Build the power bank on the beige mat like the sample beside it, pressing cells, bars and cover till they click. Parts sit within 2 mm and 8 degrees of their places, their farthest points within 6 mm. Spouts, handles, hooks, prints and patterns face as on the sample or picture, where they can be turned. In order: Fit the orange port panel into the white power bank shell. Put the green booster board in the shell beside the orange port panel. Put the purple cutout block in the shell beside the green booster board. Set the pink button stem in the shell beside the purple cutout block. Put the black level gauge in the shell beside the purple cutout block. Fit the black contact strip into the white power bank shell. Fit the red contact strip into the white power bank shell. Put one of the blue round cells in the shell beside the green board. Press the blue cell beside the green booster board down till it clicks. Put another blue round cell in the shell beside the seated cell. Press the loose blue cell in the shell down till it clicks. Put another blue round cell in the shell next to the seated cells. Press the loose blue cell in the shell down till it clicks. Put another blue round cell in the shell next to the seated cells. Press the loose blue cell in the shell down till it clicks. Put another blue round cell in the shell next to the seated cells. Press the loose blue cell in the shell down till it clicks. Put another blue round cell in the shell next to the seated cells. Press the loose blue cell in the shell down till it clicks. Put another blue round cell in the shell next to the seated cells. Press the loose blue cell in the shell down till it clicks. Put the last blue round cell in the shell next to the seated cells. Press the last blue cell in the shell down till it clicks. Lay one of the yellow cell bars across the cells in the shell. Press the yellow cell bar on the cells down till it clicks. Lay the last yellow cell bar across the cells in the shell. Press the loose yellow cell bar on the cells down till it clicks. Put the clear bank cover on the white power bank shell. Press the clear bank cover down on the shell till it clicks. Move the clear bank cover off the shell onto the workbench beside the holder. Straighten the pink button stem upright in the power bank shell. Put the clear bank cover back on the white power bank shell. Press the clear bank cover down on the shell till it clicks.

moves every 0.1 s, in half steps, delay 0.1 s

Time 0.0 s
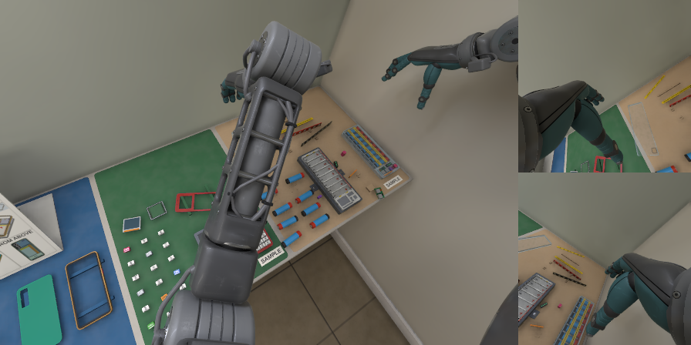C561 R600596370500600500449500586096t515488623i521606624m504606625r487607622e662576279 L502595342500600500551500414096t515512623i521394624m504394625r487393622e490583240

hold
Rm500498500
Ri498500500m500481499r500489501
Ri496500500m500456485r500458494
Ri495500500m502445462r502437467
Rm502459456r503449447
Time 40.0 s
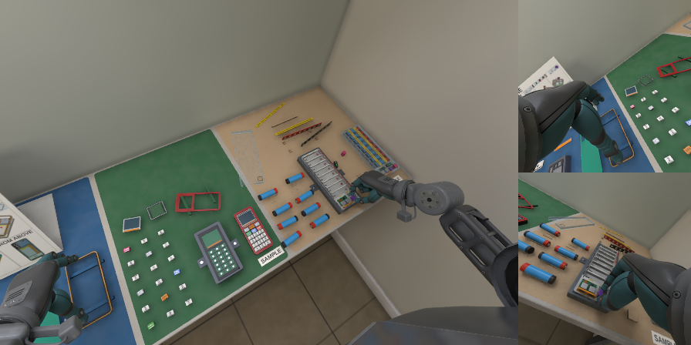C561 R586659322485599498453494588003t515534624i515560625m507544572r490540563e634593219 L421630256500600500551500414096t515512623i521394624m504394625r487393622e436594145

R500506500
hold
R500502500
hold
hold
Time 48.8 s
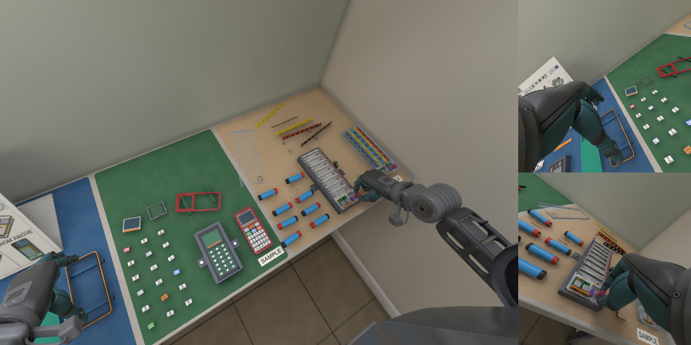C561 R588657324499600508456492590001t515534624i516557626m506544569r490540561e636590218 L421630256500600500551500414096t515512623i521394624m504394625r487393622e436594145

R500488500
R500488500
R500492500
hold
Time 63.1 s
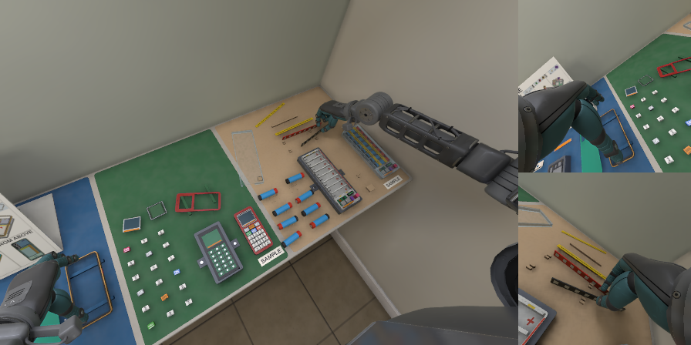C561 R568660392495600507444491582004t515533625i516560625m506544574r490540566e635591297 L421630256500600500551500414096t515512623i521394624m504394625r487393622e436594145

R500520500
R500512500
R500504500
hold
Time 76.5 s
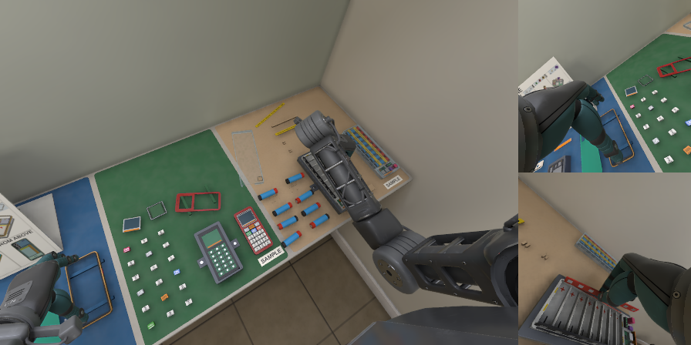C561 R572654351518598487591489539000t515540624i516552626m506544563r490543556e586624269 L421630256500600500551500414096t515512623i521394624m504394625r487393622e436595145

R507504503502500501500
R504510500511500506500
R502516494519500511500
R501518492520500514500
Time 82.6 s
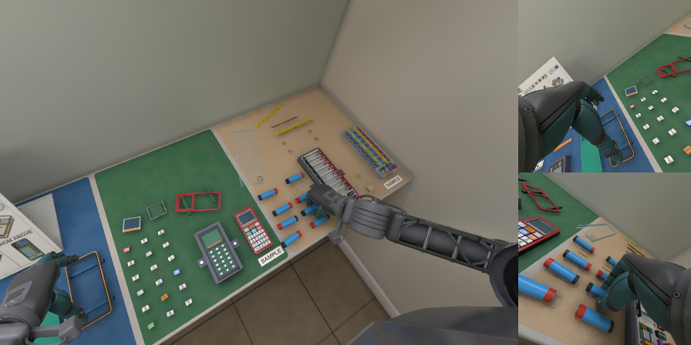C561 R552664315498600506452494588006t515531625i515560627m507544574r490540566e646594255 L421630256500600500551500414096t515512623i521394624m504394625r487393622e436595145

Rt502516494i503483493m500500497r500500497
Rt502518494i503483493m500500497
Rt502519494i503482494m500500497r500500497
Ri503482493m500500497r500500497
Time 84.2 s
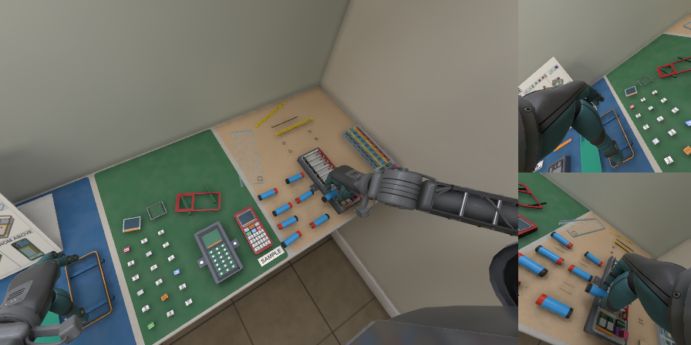C561 R571653325503600496452505588005t515532624i517559626m507545563r490542556e658571267 L421630256500600500551500414096t515512623i521394624m504394625r487393622e436595145

R532512523497500497500e502498490
R511506506e498504493
Re499504497
hold
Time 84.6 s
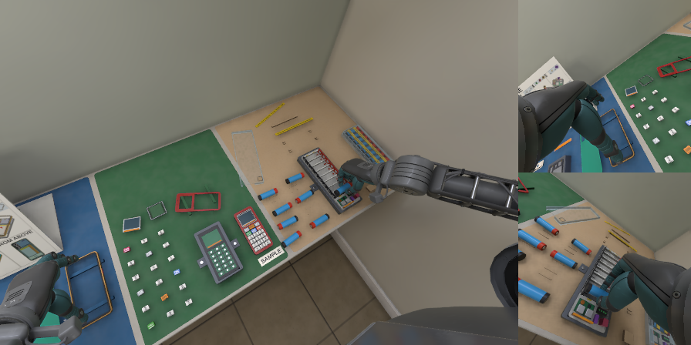C561 R577655329505600494452508587005t515532624i517559626m507545563r490543556e658571266 L421630256500600500551500414096t515512623i521394624m504394625r487393622e436594145

hold
R503506499501504498500
R504510500501510496500
R502510501t504518494i502483493r500501500
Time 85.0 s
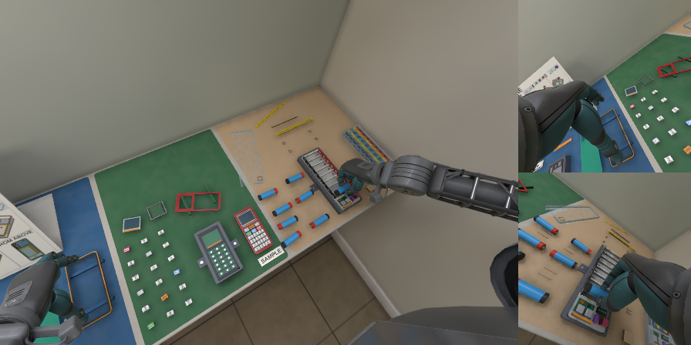C561 R577656329505600494454508589005t515532624i517559626m507545563r490543556e658573264 L421630256500600500551500414096t515512623i521394624m504394625r487393622e436595145

R500510500
R500510500
R500508500
R500506500
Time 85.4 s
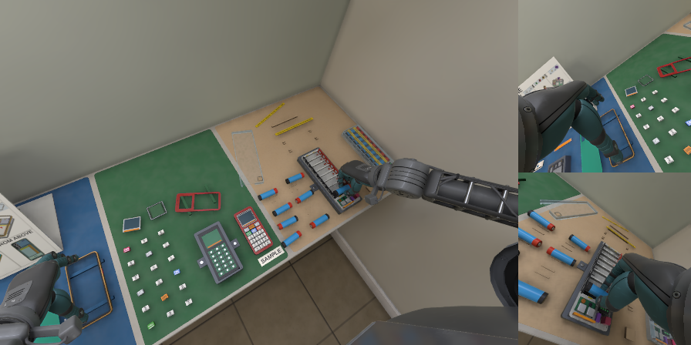C561 R577658329506600494456508590005t517532625i517559626m507545563r490543556e657575264 L421630256500600500551500414096t515512623i521394624m504394625r487393622e436595145

R500502500
Rt501519494
hold
Rt501514496i502487496
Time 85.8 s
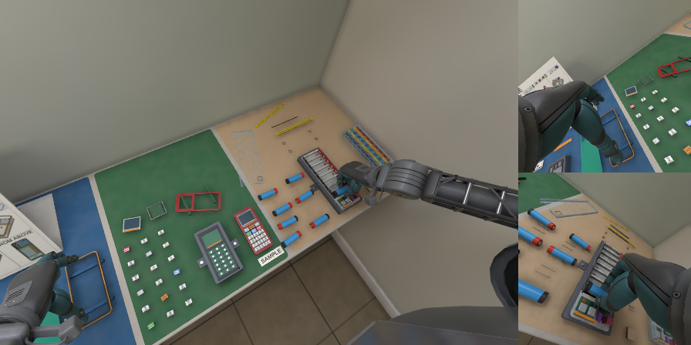C561 R577659329506600494456508590005t517532625i517559626m507545563r490543556e657575264 L421630256500600500551500414096t515512623i521394624m504394625r487393622e436595145

R500498500t500505499i500495499
R500496500t501499500i500501500
R500492500503496503500t501496500i500503500
R499486497505492504500
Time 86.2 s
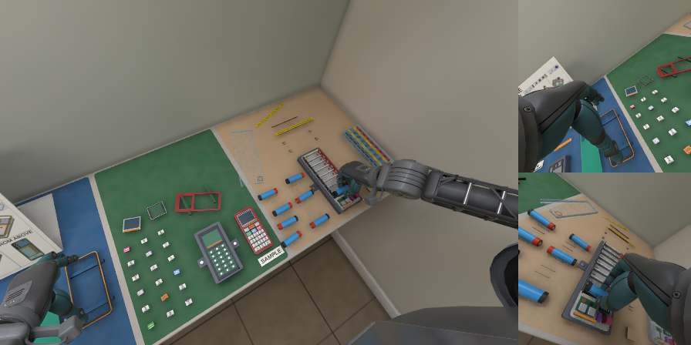C561 R577658329506600494456508590008t517531625i516561626m507545563r490543556e658574264 L421630256500600500551500414096t515512623i521394624m504394625r487393622e436595145

R500484496504490506500t500497500
R499484497506490507500t499500500i499502500m500499505r500498504e506486483
R500488500m500499506r500497506e502496484
R500496500502498501500t499501499i499501499m499500506r500497507e501500492
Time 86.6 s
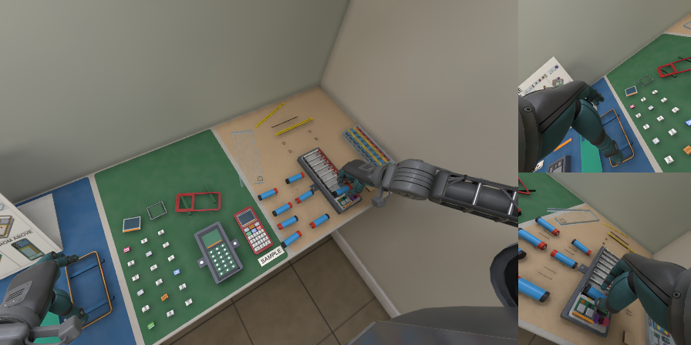C561 R577655329502600499450502586011t517528625i516563626m507544565r490542558e659572261 L421630256500600500551500414096t515512623i521394624m504394625r487393622e436594145

R500500500t499501500m499501504r500499506
Rm500501503r500500504
Rt499504500i500496500m500499505r500500503
R501502498501500503500t499505500i500496500e499506487
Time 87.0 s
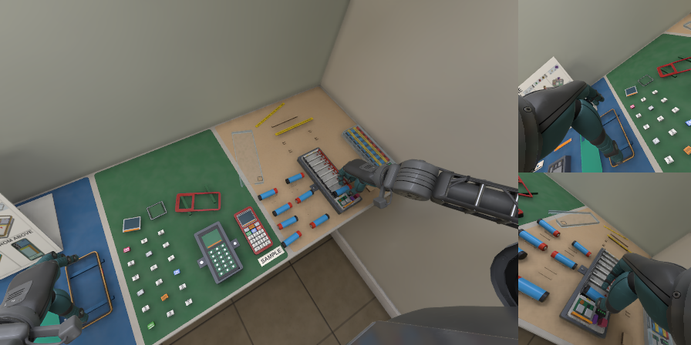C561 R577655329502600499449502586010t516529625i516564625m506545571r490540565e659572261 L421630256500600500551500414096t515512623i521394624m504394625r487393622e436594145

R500502500503500503500t499505500i500496500e495516473
R501504498504500501500t500505500i500496500e493518474
R500506500t500505500i500496500e494516481
R499512502t500503499i500497499e495514492
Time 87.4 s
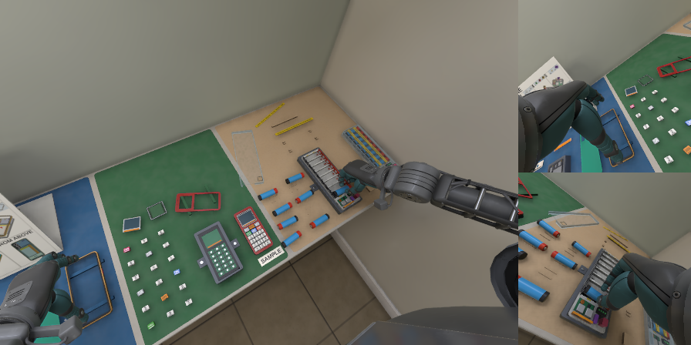C561 R577656329501600501449499586000t515536625i516558625m506544574r490540566e658575256 L421630256500600500551500414096t515512623i521394624m504394625r487393622e436595145

R500518500t501515495i502486495m500500498r500500498e495512496
R500528500t501507498i501493498m500500499r500500499
R500536500i501496499m500500499r500500499
R501534498m500500499r500500499
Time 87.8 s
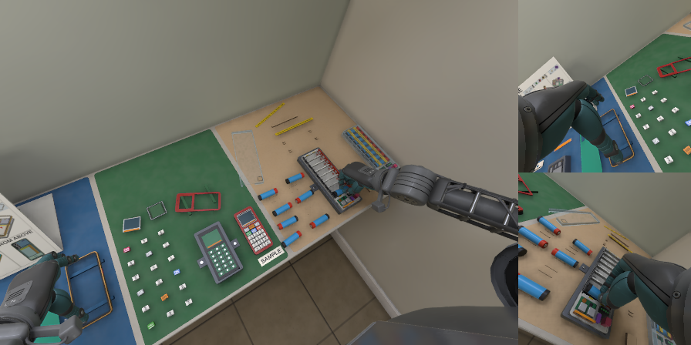C561 R577659329500600502449499586000t514537624i517553624m506544573r490540565e656578255 L421630256500600500551500414096t515512623i521394624m504394625r487393622e436594145

Rm500500498
Rr500501498
hold
R503522497t501505499
R501504496t500502500i500499500r500499501
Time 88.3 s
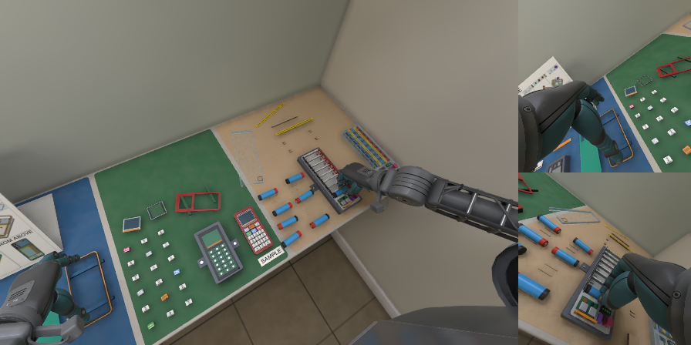C561 R577659329501600502449499586000t515537624i517553624m506544571r490541563e656577255 L422630256500600500551500414096t515512623i521394624m504394625r487393622e436595145

R496484500t500499500i500501500
R465480513501504503500t500496500i500503500
R433482526503506503500t500492500i499507500m500500501
R406492533504508501500t500490500i498511501m500500502r500500501
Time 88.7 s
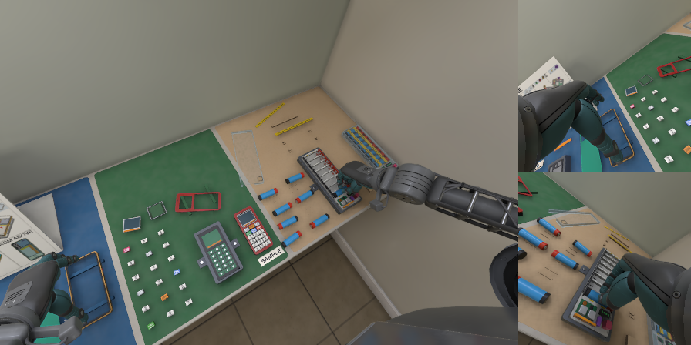C561 R572656331500600502451499587000t514536624i517555624m506544571r490540564e654583258 L421630256500600500551500414096t515512623i521394624m504394625r487393622e436595145

R399498537504508501500i498510501r500500502
R397500536504508501500i499507501m500500502
R403502536503510503500
R424514527503508503500i500502500
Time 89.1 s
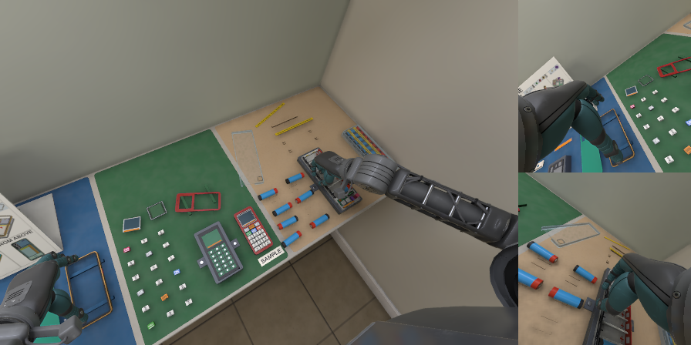C561 R551656339499600504456496590012t514527624i515566625m506544574r490540566e638602267 L421630256500600500551500414096t515512623i521394624m504394625r487393622e436595145

R451524516
R478520507502502501500e478516509
Re494504504
hold
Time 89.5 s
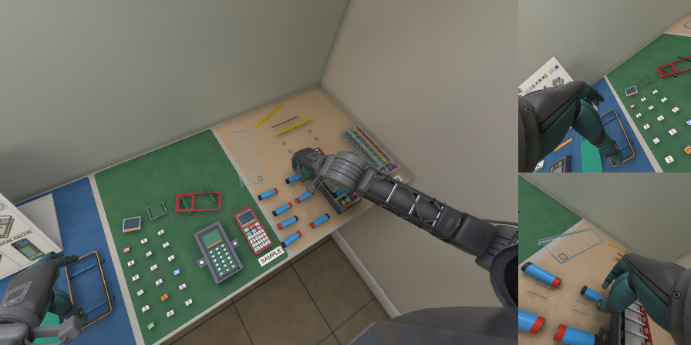C561 R542659342498600506459494591013t514527624i515567625m506544574r490540566e631607269 L421630256500600500551500414096t515512623i521394624m504394625r487393622e436595145

hold
R501510498
R502522501
R503526499498500499500
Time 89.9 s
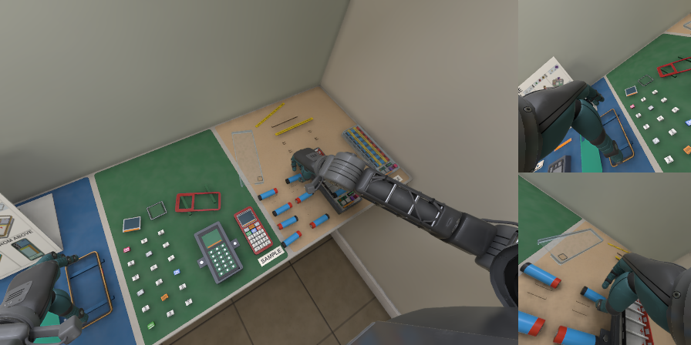C561 R542660342498600506459494591013t514527624i515567625m506544574r490540566e631608268 L421630256500600500551500414096t515512623i521394624m504394625r487393622e436595145

R501522498
hold
R500504500
hold
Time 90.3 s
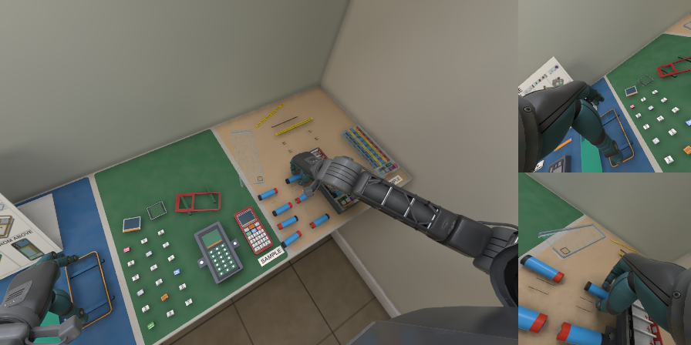C561 R542664342498600505459495591013t514527624i515567625m506544574r490540566e630608268 L421630256500600500551500414096t515512623i521394624m504394625r487393622e436595145

hold
Rt501504500i500497500
hold
Ri500497500
Rt500503500i500496500
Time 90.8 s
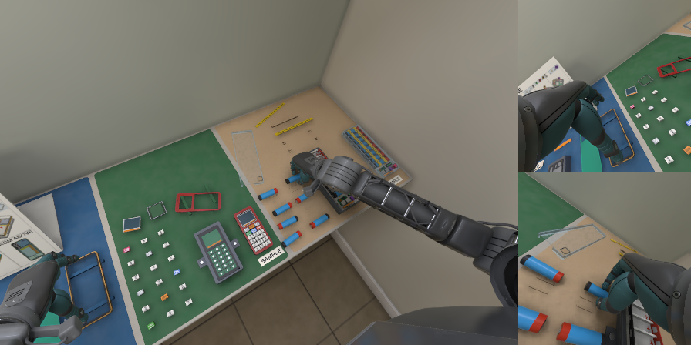C561 R542664342498600505459495591009t515530624i515564625m506544574r490540566e630608268 L421630256500600500551500414096t515512623i521394624m504394625r487393622e436595145

hold
Rt500502500i500496500
Rt500501500i500498500
Rt501508498i501492498m500500498r500501498
Rt501514496i502486495m500500497r500500497
Rt501516495i502485494m500500497
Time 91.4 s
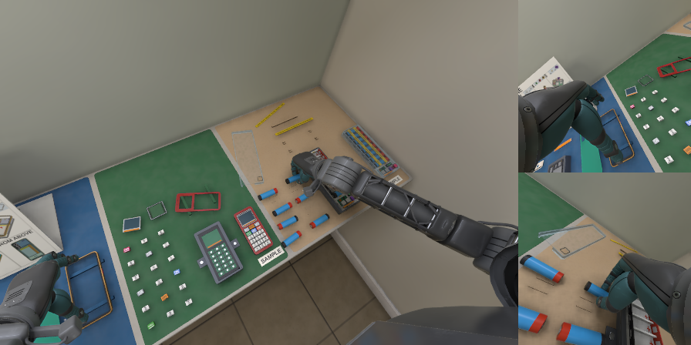C561 R542664342498600505459495591005t515532624i515561625m506544573r490540565e631608268 L421630256500600500551500414096t515512623i521394624m504394625r487393622e436595145

Rt502517495i503484495m500500497r500500497
Rm500500497r500500497
Rm500500497
Rt501516495i502484494m500500497r500500497
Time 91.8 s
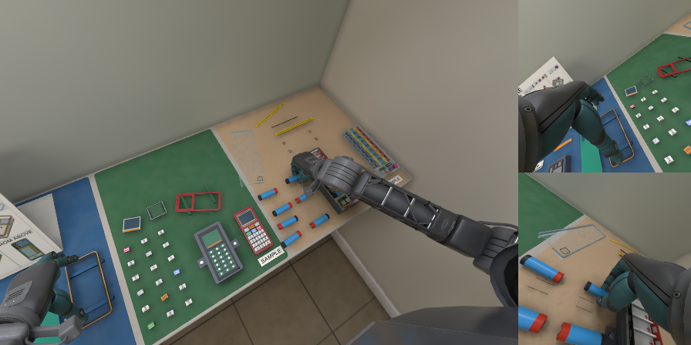C561 R542664342498600505459495591004t516533624i516560626m506544569r490540561e631608268 L421630256500600500551500414096t515512623i521394624m504394625r487393622e436595145

hold
R500500500m500500497r500501497
R500492500
R502480501
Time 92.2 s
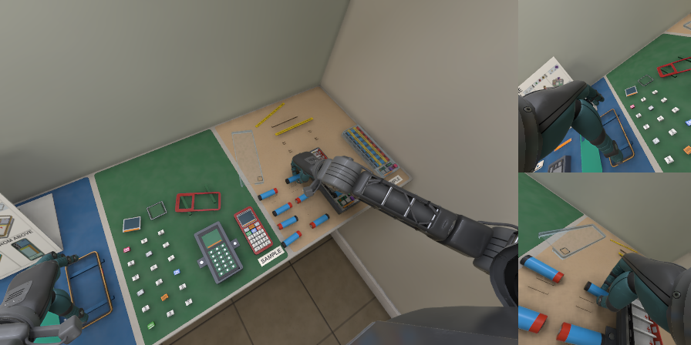C561 R542664342499600505459495591004t515533624i516560625m507544566r490541558e631608268 L421630256500600500551500414096t515512623i521394624m504394625r487393622e436595145

R520456499491498495500m500500497r500501499
R542438496482496491500
R572448491477494487500
R595472484473494486500i503485494m500501499r500501499
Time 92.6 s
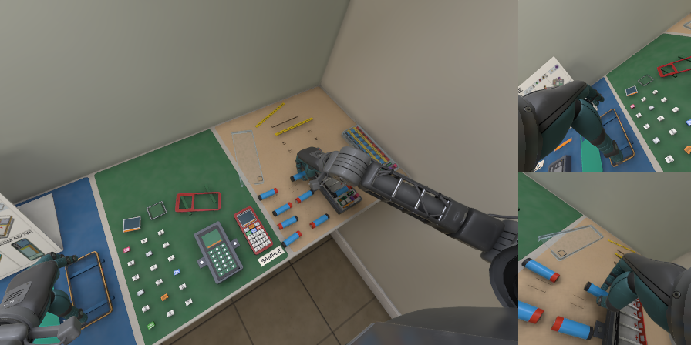C561 R548654341502600497458504591004t515533624i516560625m507544563r490542557e638600273 L421630256500600500551500414096t515512623i521394624m504394625r487393622e436595145

R604490479473494486500
R599498481475494486500
R576510486479494488500
R552520492484496492500
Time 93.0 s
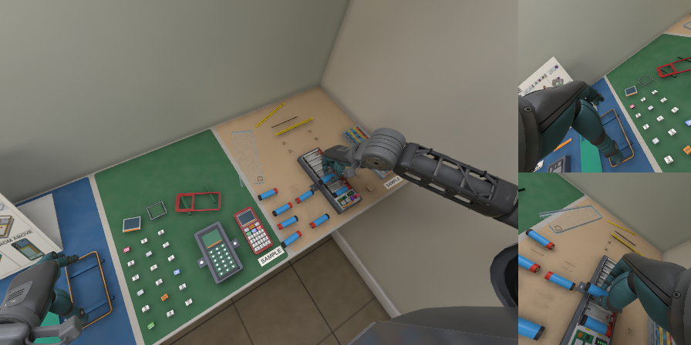C561 R570652336513597479455525586004t515533624i516560625m507545562r490543556e650586274 L421630256500600500551500414096t515512623i521394624m504394625r487393622e436595145

R525516496491498495500
hold
R500500500
hold
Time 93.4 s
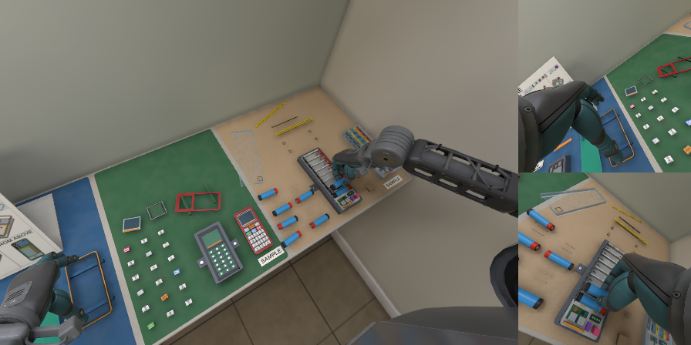C561 R575655335517595473455531583004t515533624i516560625m507545562r490543556e651584274 L421630256500600500551500414096t515512623i521394624m504394625r487393622e436595145

hold
R500504500501504498500
R500510500503508499500
R500512500503506499500t503516494
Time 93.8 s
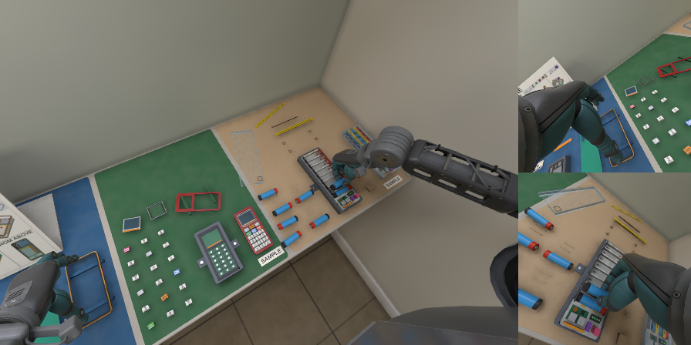C561 R575656335516595474457531585004t515533624i516560625m507545562r490543556e650586273 L421630256500600500551500414096t515512623i521394624m504394625r487393622e436595145

R500510500
R499508502
R500508500
R500506500
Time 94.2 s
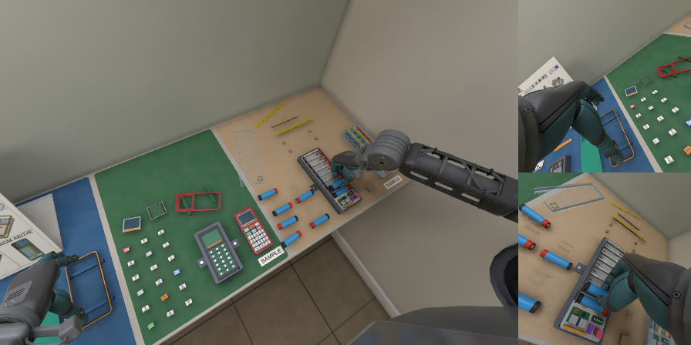C561 R575658335517595474458531585004t516533624i516560625m507545562r490543556e650587273 L421630256500600500551500414096t515512623i521394624m504394625r487393622e436595145

hold
hold
hold
Rt501512496i501489496
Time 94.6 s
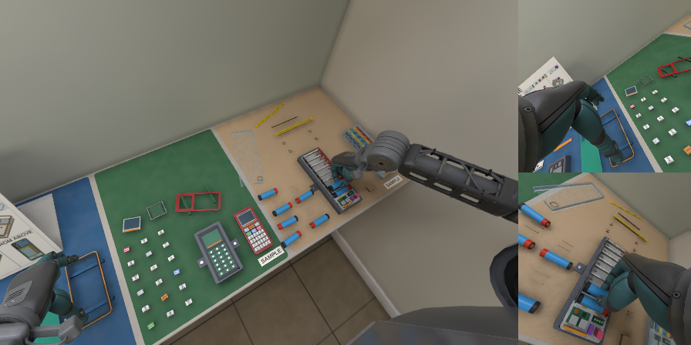C561 R575658335517595474458531585004t516533624i516560625m507545562r490543556e650587273 L421630256500600500551500414096t515512623i521394624m504394625r487393622e436595145

R501496498502500501500t500504499i500496499
R500492496510496508500t500499500i500501500
R498488493518492515500t500498500i500502500
R499484491523490517500
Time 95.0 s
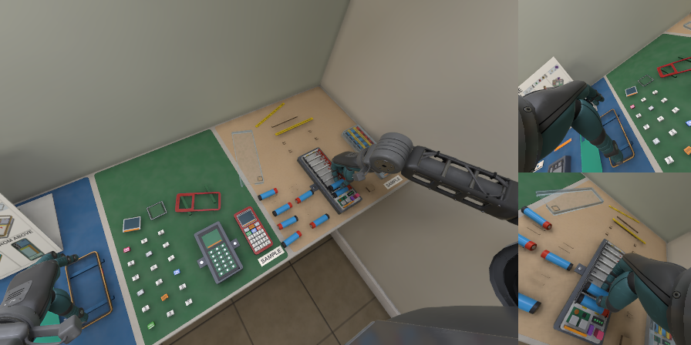C561 R575657334512597481454523586006t516532624i516562625m507545562r490543556e651585268 L421630256500600500551500414096t515512623i521394624m504394625r487393622e436595145

R499484491523490517500t500498500m500500502r500499502
R498490493515494510500i500501500m500499505r500499505
Rt499498500i499501500m500497506r500497506
R499498502m500500505r500498506
